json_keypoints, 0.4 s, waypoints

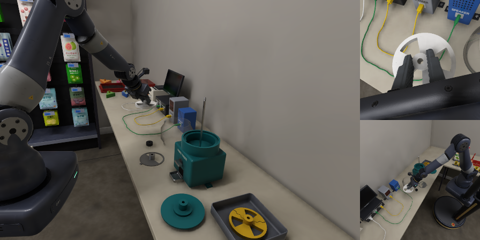R 374 531 199, 34 59 -73, 86 -51 -1, 23. Camera 439 -480 518, 10 92 -39, 99 -9 5
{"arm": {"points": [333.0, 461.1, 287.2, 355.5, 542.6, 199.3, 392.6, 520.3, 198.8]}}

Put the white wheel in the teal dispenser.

{"arm": {"points": [389.7, 368.4, 366.0, 431.0, 441.6, 278.4, 458.1, 416.6, 278.1]}}
